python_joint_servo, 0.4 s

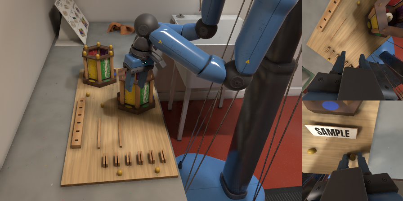R joints 32 -2 88 6 -80 -48, 407 -387 32, 14 3 -99, 26 -96 0, 30. L joints -20 3 117 0 -111 -40, 453 84 221, 14 -5 -99, -86 -51 -9, 42. Torso joints 816. Base. Camera 521 883 726, -13 -81 -58, -99 13 4
right.servo_j([0.557, -0.035, 1.533, 0.107, -1.394, -0.837])
right.gripper.move(0.030)
left.servo_j([-0.346, 0.054, 2.037, 0.000, -1.930, -0.694])
left.gripper.move(0.042)
torso.move(0.816)
base.move(0.000, 0.000, 0.000)

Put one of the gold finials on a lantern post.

right.servo_j([0.555, -0.033, 1.519, 0.107, -1.383, -0.836])
right.gripper.move(0.000)
